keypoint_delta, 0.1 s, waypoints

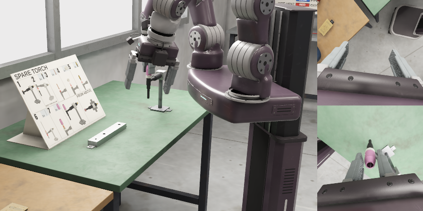R -30 449 1911, 0 100 0, -57 0 82, 33. L -20 308 1140, -22 96 18, 95 17 26, 94. Base. Camera 1445, 1 30 95, 100 -3 0

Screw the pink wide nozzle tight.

R500499500517500520483500482 L500500499 B500500500
